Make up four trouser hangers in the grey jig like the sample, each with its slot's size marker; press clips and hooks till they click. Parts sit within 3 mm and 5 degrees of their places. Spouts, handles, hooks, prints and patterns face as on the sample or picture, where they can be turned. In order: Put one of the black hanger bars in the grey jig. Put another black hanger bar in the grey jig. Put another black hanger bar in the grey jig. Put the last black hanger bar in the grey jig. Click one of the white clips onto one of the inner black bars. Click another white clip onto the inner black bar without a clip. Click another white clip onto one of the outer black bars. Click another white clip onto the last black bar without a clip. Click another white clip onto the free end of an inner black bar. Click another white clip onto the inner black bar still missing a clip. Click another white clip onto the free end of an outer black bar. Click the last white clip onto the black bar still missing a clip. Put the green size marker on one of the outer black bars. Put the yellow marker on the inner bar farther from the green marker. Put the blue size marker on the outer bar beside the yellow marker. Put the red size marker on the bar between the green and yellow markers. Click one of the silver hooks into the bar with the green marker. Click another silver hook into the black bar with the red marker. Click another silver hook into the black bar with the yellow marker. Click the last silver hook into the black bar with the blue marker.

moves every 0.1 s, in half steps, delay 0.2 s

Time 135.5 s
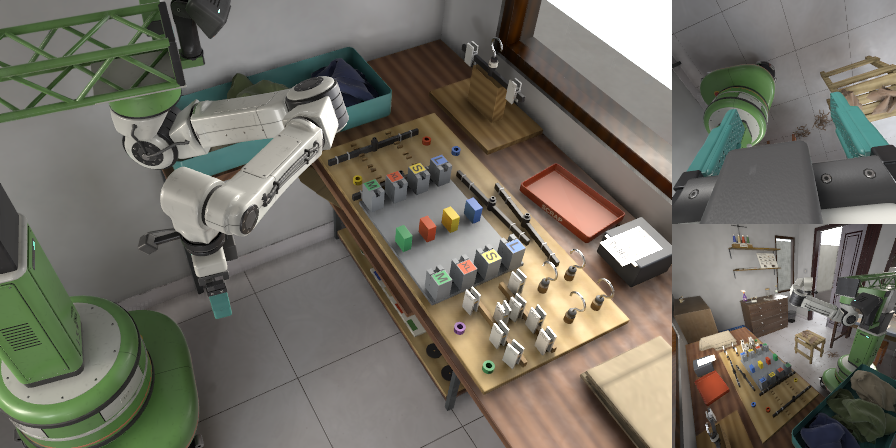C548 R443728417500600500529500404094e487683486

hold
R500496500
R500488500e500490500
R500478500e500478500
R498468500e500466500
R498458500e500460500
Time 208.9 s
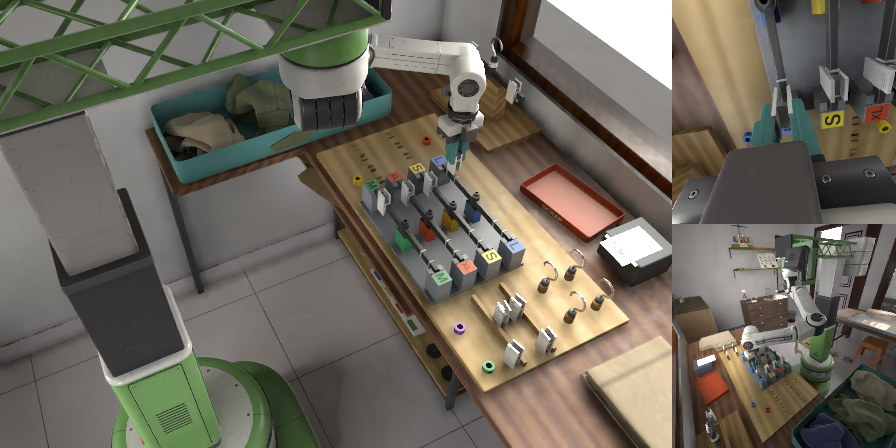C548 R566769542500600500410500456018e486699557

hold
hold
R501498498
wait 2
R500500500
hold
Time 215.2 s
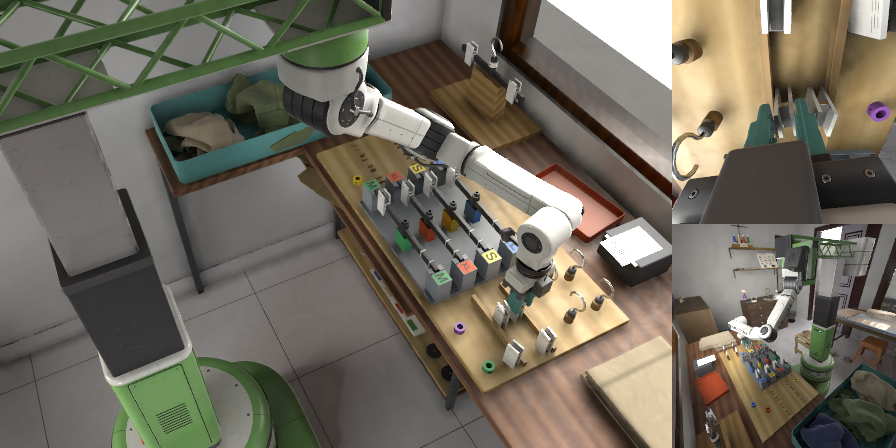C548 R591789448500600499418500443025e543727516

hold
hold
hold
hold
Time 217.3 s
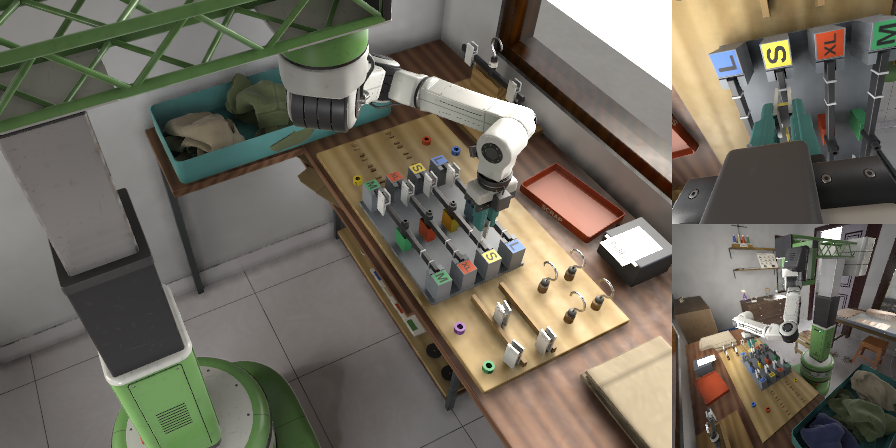C548 R574768490501600500410500456018e514711548

hold
hold
R501504498
R501512498500498500500
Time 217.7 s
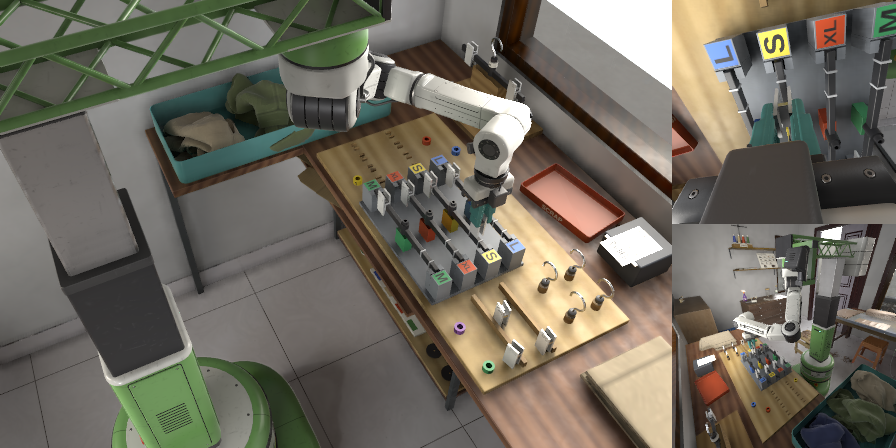C548 R574768490500600500410500457018e514711548

R501520498
R500524500
R500532500
R500538500
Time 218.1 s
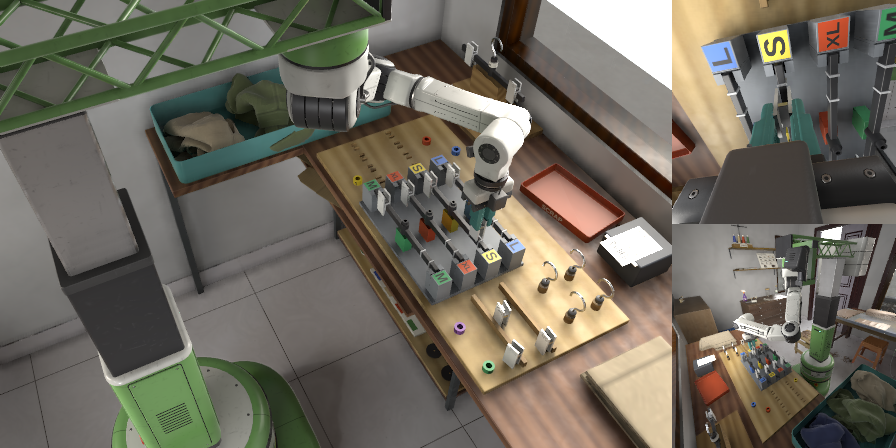C548 R574771490500600500410500456018e513713547

R500536500
R500530500
R500522500
R500518500
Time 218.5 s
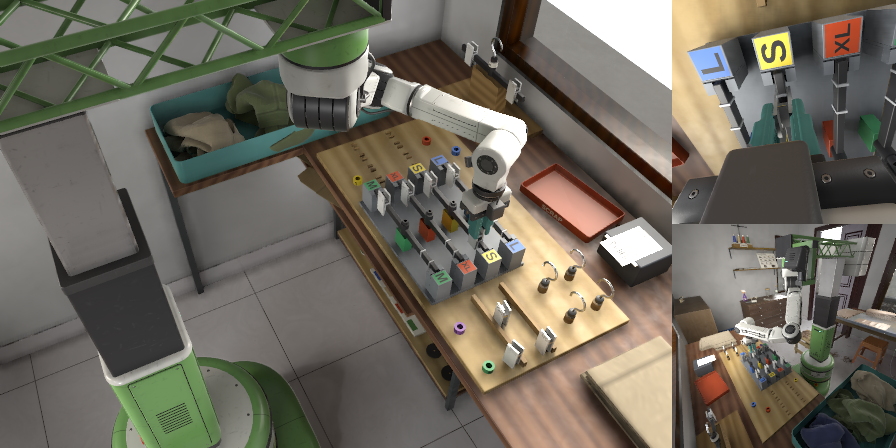C548 R574779490500600500410500456018e512715545

R500518500
R500524500
R500524500
hold
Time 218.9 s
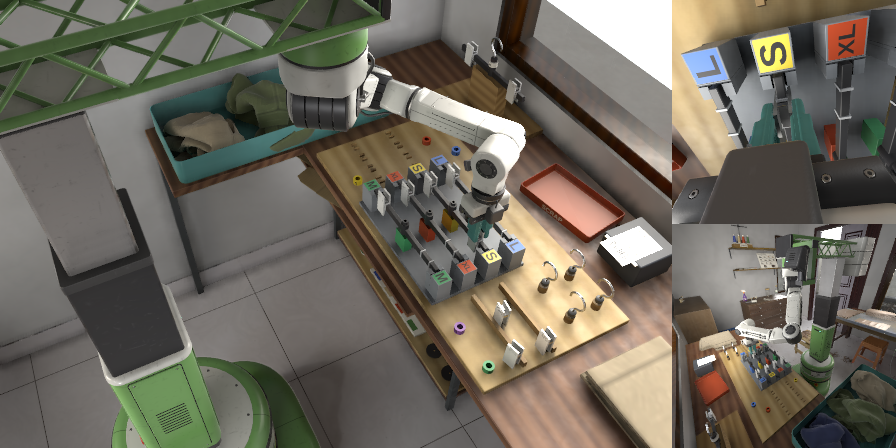C548 R574780490500600500410500456018e512716545

hold
R500512500
R500502500500500500510
R500500500
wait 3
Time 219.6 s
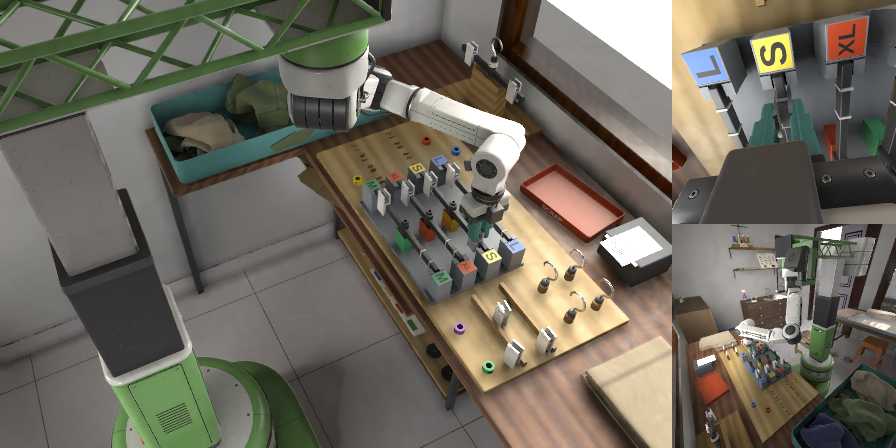C548 R574780490500600500410500456018e512716545

hold
R498494499
R500470500
R501448494
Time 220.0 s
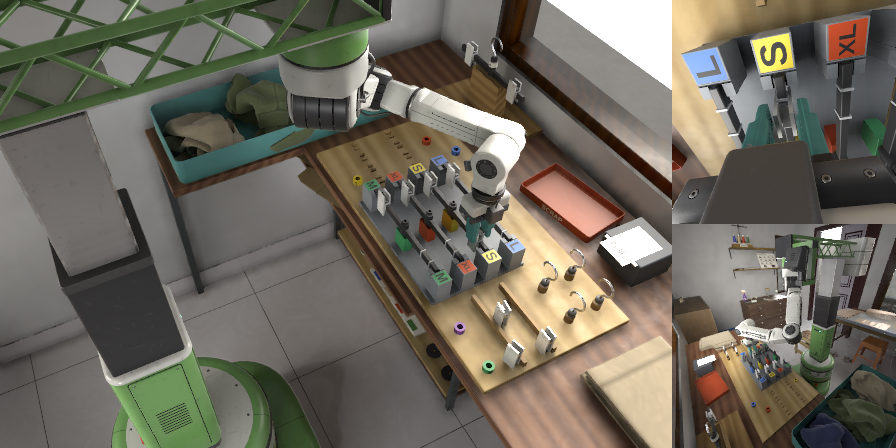C548 R574780490500600500410500456028e512716545

R506450465500504500500
R512470435499508502506
R516498412500508500500
R516518406500508500500
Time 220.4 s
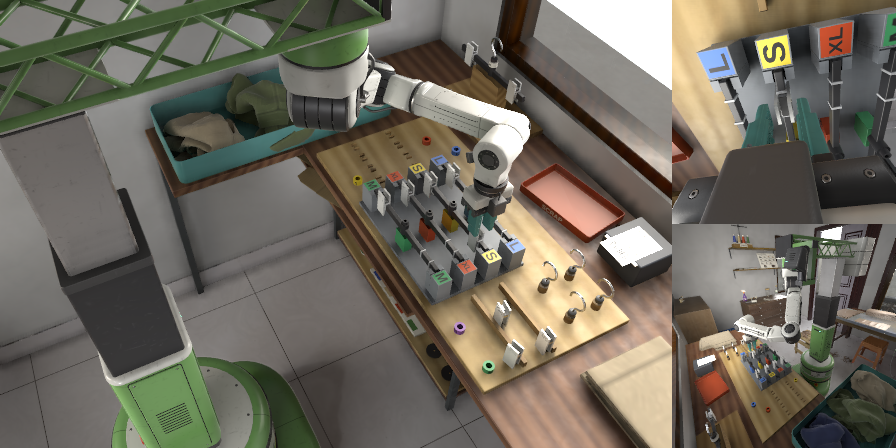C548 R575771485500600500410500457028e519714544

R518526402500510500500
R518526402500510500500
R516526401500510500500e566520436
R517526406500510500500e562516436
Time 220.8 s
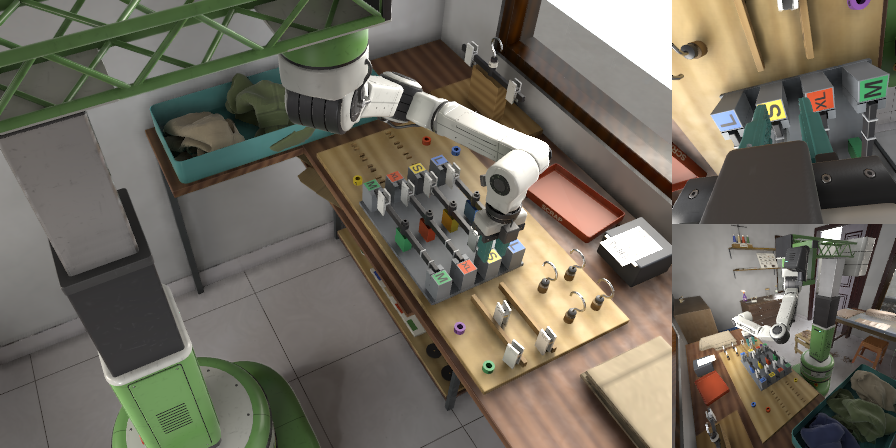C548 R578775466500600500407500463034e533720532

R514522420501508498500
R509516440499506497500
R505508467
R503502488
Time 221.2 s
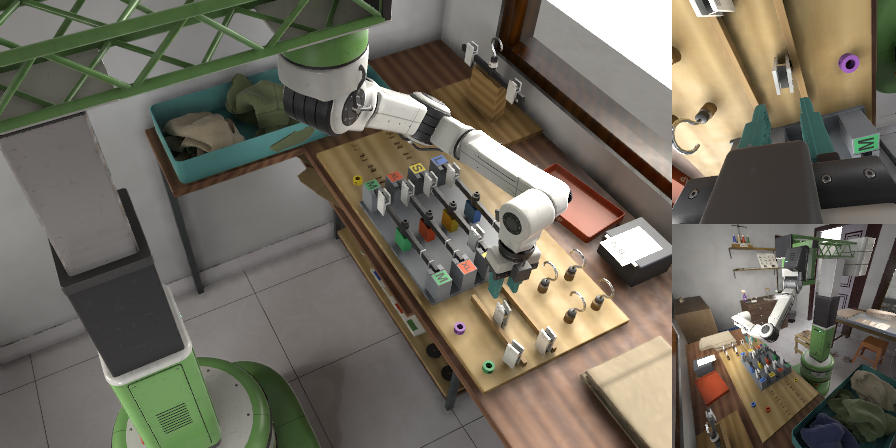C548 R581780448500600500405500469034e544723520

R501498498500500500500
R500498500
hold
hold
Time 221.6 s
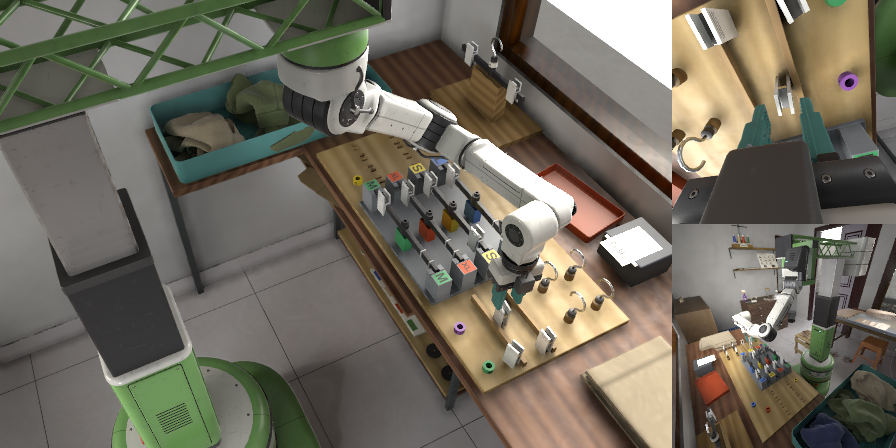C548 R582780445500600500405500470034e544723519

hold
R499500502
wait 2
R500500500
hold
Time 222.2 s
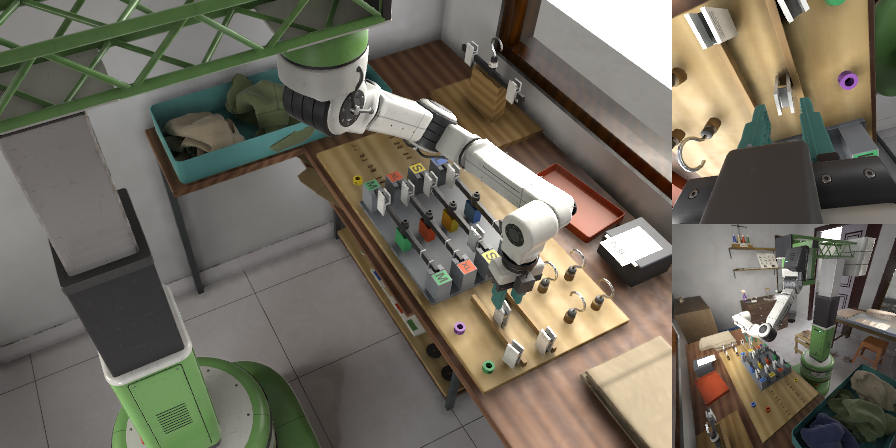C548 R582781445500600500405500470034e544723519

hold
R500522500500500500494
R500544500
R500550500
R498542499
R500526500
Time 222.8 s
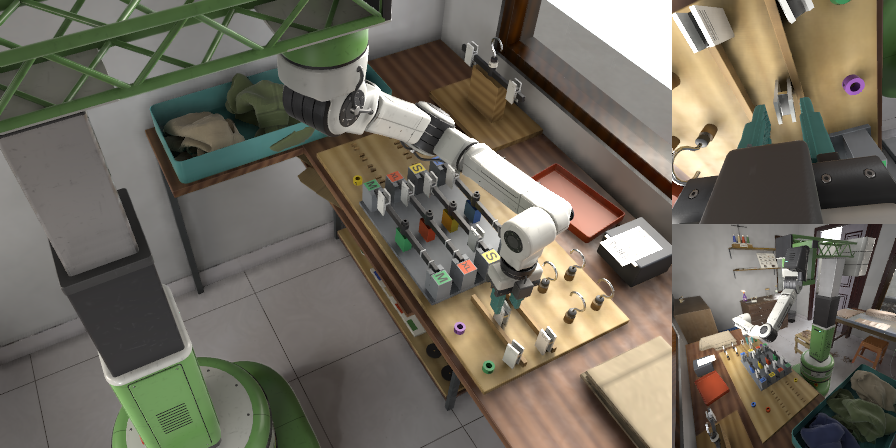C548 R582788445500600500405500470028e542726518

hold
hold
R498498499500498500472
hold
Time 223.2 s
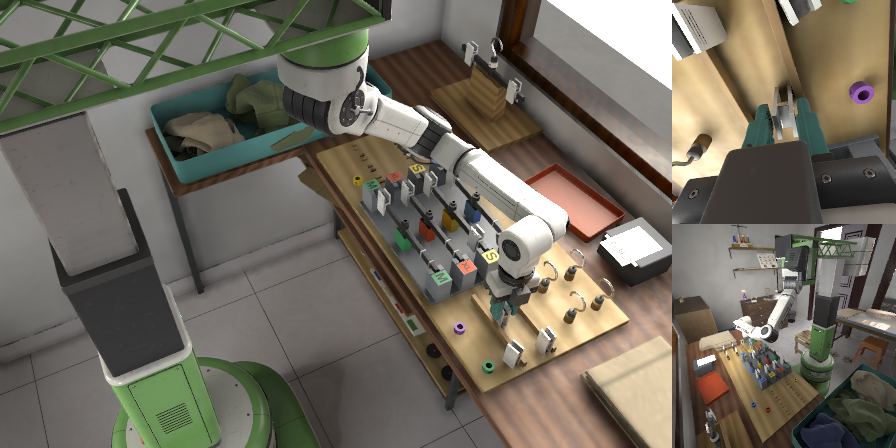C548 R582791445500600500404500470028e542727518

hold
R500500500
R500496500
R498472504
R494444508
